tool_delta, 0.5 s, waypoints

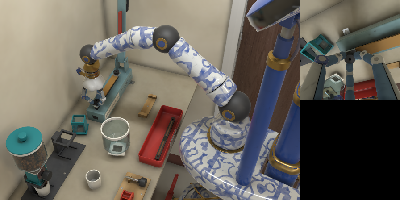R -242 1134 1133, 0 100 -1, 95 0 32, 21, tips 0 -19 146, 16 9 146, -17 9 146. Base. Camera 2022, -1 71 71, 100 1 0

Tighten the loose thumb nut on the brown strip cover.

R500500499500500521486t500512494i486493493m515490491 B500500500
